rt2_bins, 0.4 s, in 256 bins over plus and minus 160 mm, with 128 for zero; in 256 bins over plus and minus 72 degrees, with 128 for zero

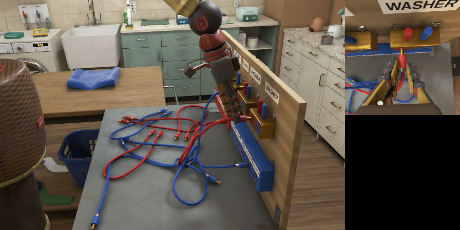R 817 -209 271, 32 -1 -95, -2 -100 1, 16. Base. Camera 593 -995 664, 5 90 -44, 100 -8 -4

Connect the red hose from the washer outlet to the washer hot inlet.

0 140 129 128 118 126 128 255 128 128 128
